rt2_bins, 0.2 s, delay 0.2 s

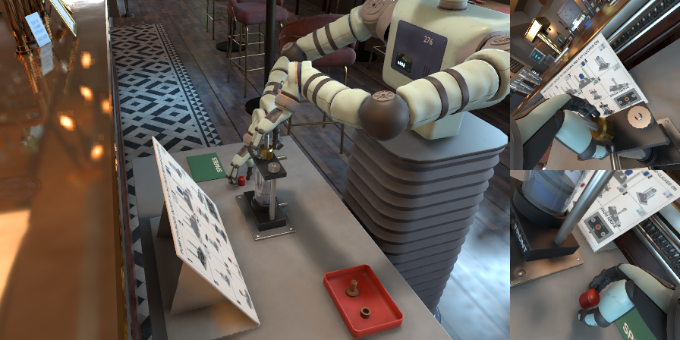R 500 -164 17, 0 1 -100, 94 33 0, 38, tips 13 14 104, 20 64 105, 6 65 105. L 480 -2 220, 0 0 -100, -92 -40 0, 44, tips 13 -11 104, 20 -68 105, 5 -68 105. Base. Camera 783 817 750, -26 -78 -56, -95 31 1

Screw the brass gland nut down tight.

0 128 128 128 128 128 128 135 128 128 128 128 128 128 128 128 128 128 128 128 128 128 128 135 127 124 128 128 131 128 128 131 128 128 128 128
